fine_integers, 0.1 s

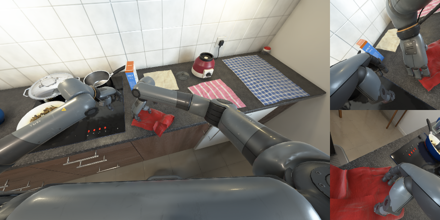R 501 116 925, 11 -21 -97, -46 86 -24, 60, tips 17 8 124, 27 85 125, 6 85 124, -16 85 121. L 503 252 1046, 1 0 -100, -94 33 -1, 50, tips 16 -14 124, 27 -80 125, 6 -81 125, -16 -80 121. Base. Head -2 55. Camera 122 -2 1520, 57 -2 -82, -3 -100 0
50060,11626,92530,-7440,29761,-3614,6038,1684,800,12357,2698,8451,12495,560,8525,12427,-1604,8540,12095,50276,25172,104584,-18109,25577,-90,4996,1637,-1386,12385,2656,-8012,12508,560,-8051,12502,-1556,-8026,12123,0,0,0,-334,9612

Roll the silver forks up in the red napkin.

48597,11310,92314,-9079,29173,-3550,6117,1675,789,12348,2702,8595,12420,560,8545,12430,-1651,8565,12097,50314,25166,104575,-18110,25578,-86,5016,1642,-1361,12384,2612,-8037,12508,560,-8058,12497,-1516,-7978,12126,-5,0,-1,-327,9611
